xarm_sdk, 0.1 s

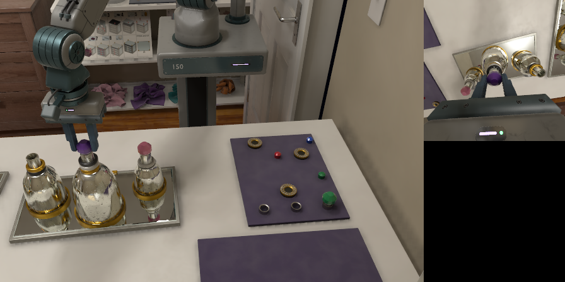R 626 -267 217, 0 0 -100, -9 -100 0, 32. Base. Camera 1304 -46 769, -77 6 -63, 7 100 0
arm.set_servo_cartesian([626.5, -266.6, 216.5, -179.9, -0.1, -5.2])
arm.set_gripper_position(250)
base.move(0.0, 0.0, 0.0)

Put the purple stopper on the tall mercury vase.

arm.set_servo_cartesian([626.6, -266.6, 215.4, -180.0, 0.0, -5.2])
arm.set_gripper_position(366)
